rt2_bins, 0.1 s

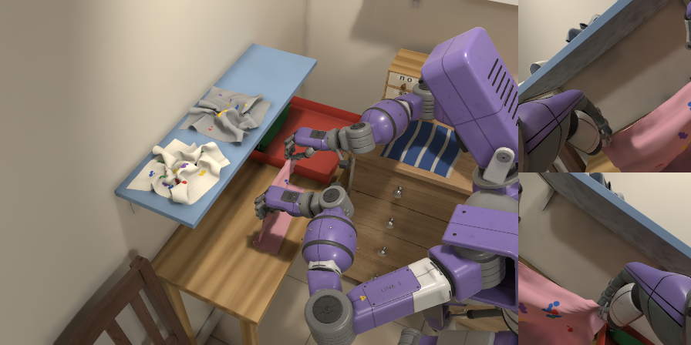R 619 -27 164, 48 9 -87, 86 15 49, 0, tips 15 44 122, 21 57 125, 4 54 124, -12 52 122. L 581 179 163, 48 8 -87, -86 -15 -49, 0, tips 16 -45 122, 21 -57 125, 4 -53 124, -12 -51 121. Base. Camera 145 840 1168, 38 -56 -73, -85 -53 -4

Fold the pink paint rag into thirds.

0 122 127 126 128 128 127 255 128 128 128 128 128 128 128 128 128 128 128 128 122 127 126 128 128 127 255 128 128 128 128 128 128 128 128 128 128 128 128 128 128 128
